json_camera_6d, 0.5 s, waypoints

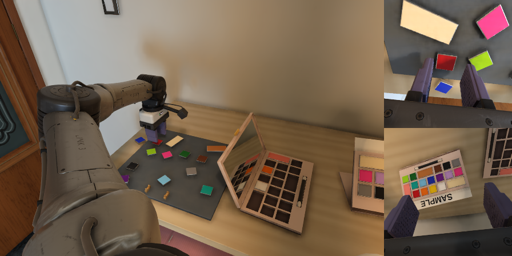R 425 -36 409, 3 84 54, -91 -20 36, 94. L -121 21 818, 2 84 54, -45 49 -75, 41. Base. Camera 1290, -3 -84 -54
{"right": {"position": [0.425, -0.036, 0.409], "rotation": [-0.412, 0.503, -0.760, -0.911, -0.202, 0.360], "gripper": 0.094}, "left": {"position": [-0.121, 0.021, 0.818], "rotation": [0.893, 0.223, -0.390, -0.449, 0.491, -0.747], "gripper": 0.041}, "base": [0.000, 0.000, 0.000]}

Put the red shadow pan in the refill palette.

{"right": {"position": [0.425, -0.036, 0.409], "rotation": [-0.412, 0.502, -0.760, -0.911, -0.203, 0.359], "gripper": 0.094}, "left": {"position": [-0.118, 0.030, 0.827], "rotation": [0.893, 0.227, -0.388, -0.449, 0.495, -0.744], "gripper": 0.041}, "base": [0.000, 0.000, 0.000]}
